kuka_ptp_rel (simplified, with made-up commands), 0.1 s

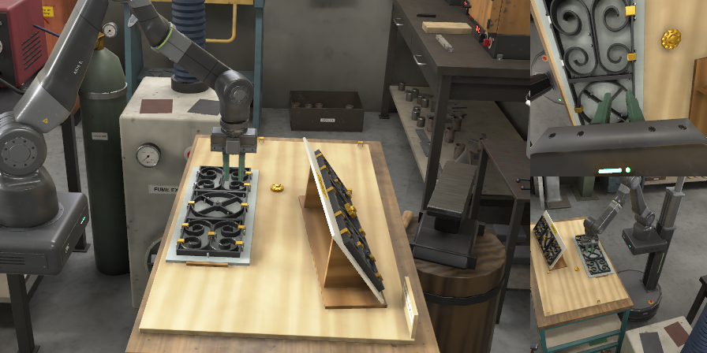R joints -25 41 88 1 51 114, 532 153 90, 0 0 -100, 100 1 0, 24. Torso joints 501. Base. Camera 657 -1404 858, -3 90 -44, 100 4 3

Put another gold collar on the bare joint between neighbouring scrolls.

PTP_REL {A1 -0.23, A2 0.04, A3 -0.03, A4 -0.13, A5 0.01, A6 0.31}
SET_base({forward 0.3, left 4.4, turn_left -0.01})
